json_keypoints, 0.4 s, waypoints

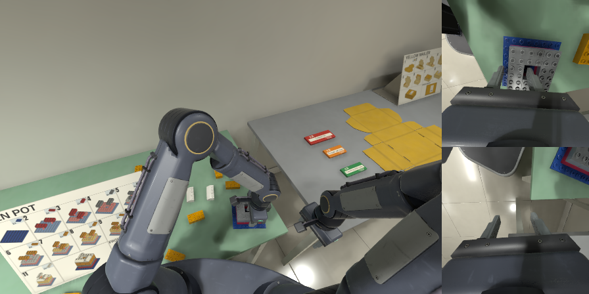R 290 -264 91, 0 0 -100, 86 50 0, 66. L 350 -77 42, -1 9 -100, 99 13 0, 49. Base. Camera 51 7 758, 67 7 -74, 10 -99 0
{"right": {"points": [290.1, -264.1, 210.5, 252.9, -285.4, 90.5, 327.5, -241.9, 90.6]}, "left": {"points": [351.1, -88.1, 161.4, 383.9, -72.2, 42.0, 315.3, -81.4, 41.9]}, "base": [0.0, 0.0, 0.000]}

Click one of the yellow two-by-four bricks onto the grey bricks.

{"right": {"points": [290.2, -263.9, 210.3, 252.9, -285.4, 90.3, 327.5, -241.9, 90.4]}, "left": {"points": [351.9, -80.2, 184.5, 393.3, -68.5, 64.6, 308.4, -79.9, 64.8]}, "base": [0.0, 0.1, 0.000]}
